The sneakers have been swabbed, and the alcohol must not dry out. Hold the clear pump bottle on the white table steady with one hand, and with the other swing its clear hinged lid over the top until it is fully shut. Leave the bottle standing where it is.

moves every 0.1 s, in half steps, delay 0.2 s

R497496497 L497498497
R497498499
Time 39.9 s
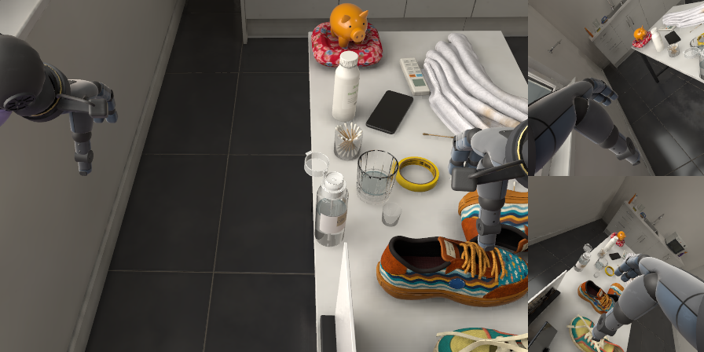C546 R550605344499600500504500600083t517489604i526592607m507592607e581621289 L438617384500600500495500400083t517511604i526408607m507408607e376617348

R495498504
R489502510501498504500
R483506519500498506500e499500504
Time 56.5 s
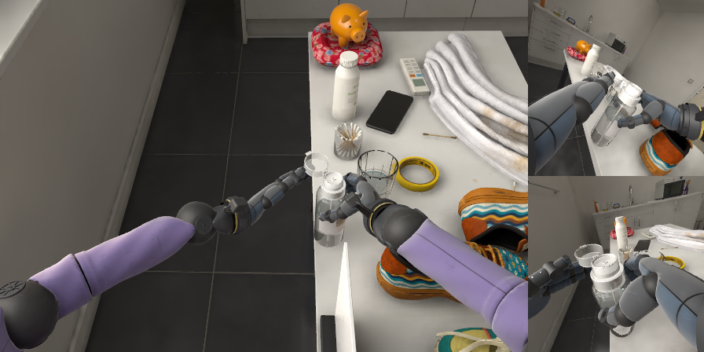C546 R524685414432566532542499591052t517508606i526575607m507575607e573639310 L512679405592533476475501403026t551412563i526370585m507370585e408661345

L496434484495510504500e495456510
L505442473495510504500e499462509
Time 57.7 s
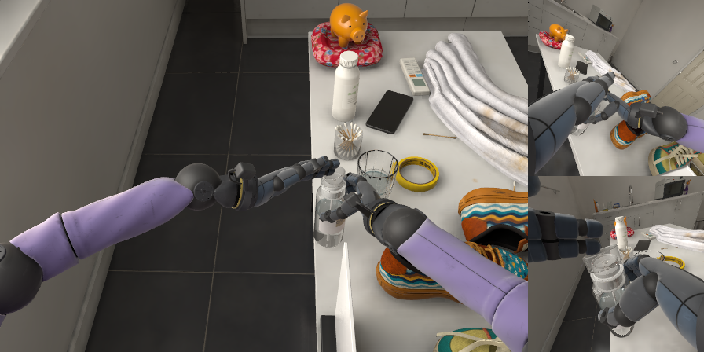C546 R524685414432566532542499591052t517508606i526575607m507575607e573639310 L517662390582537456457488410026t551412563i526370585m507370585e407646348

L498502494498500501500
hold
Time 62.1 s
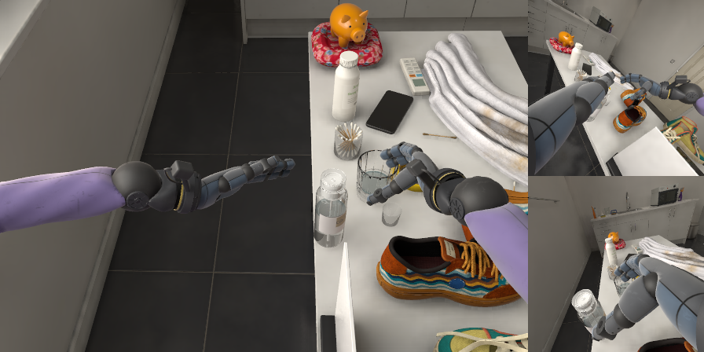C546 R542660405432566532542500591083t517489604i526592607m507592607e580633295 L497651380582537456457488411026t551412563i526370584m507370584e380630352

hold
hold
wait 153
done
